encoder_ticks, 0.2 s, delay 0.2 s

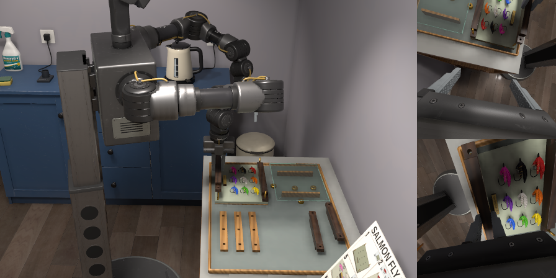R joints 91 9 -112 125 -71 -12 129, 361 -89 908, 0 1 -100, 96 -27 0, 21. L joints 94 33 -107 95 -55 19 50, 527 148 973, -12 -43 -90, -96 27 0, 110. Torso joints 794. Base. Camera -81 -1517 1850, 24 84 -48, 96 -26 1
3081,2152,770,3465,1244,1911,3516,21,3116,2424,827,3133,1427,2269,2621,110,794,0,0,2048

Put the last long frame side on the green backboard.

3077,2153,767,3464,1245,1906,3513,0,3116,2424,827,3133,1427,2269,2621,110,794,0,0,2048
